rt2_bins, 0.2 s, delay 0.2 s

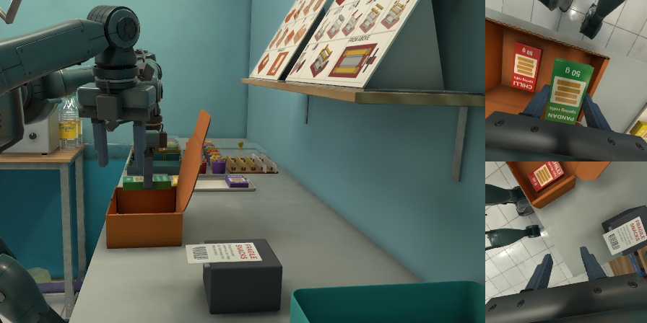R 450 -200 213, -1 14 -99, 100 -1 -1, 50. L 398 122 103, 0 0 -100, -33 94 0, 57. Base. Camera 706 -924 361, -8 98 -19, 100 9 4

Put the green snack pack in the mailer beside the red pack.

0 128 128 128 128 128 128 139 129 127 105 127 128 127 127 128 128 128
